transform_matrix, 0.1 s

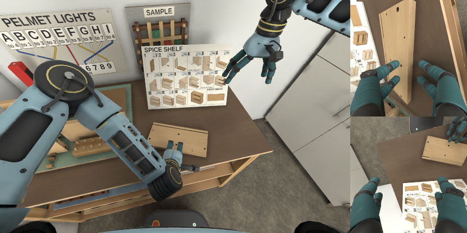R 519 -235 287, 0 0 -100, 0 100 0, 112, tips 19 -66 131, 19 66 131, -19 66 131, -19 -66 131. L 367 0 32, 68 -11 -72, -71 13 -69, 37, tips 19 27 131, 19 -26 131, -19 -26 131, -19 26 131. Base. Head 0 52. Camera 129 -1 573, 61 0 -79, 0 -100 0
right matrix: -1.000 0.000 -0.002 0.519 0.000 1.000 0.001 -0.235 0.002 0.001 -1.000 0.287; gripper: 0.112; thumb: 0.019 -0.066 0.131; index: 0.019 0.066 0.131; middle: -0.019 0.066 0.131; ring: -0.019 -0.066 0.131
left matrix: -0.172 -0.708 0.685 0.367 -0.985 0.131 -0.112 0.000 -0.011 -0.694 -0.720 0.032; gripper: 0.037; thumb: 0.019 0.027 0.131; index: 0.019 -0.026 0.131; middle: -0.019 -0.026 0.131; ring: -0.019 0.026 0.131
base: 0.000 0.000 0.000
head: 0.001 0.906

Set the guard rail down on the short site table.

left matrix: -0.172 -0.709 0.684 0.359 -0.985 0.131 -0.112 0.001 -0.011 -0.693 -0.721 0.032; thumb: 0.019 0.026 0.131
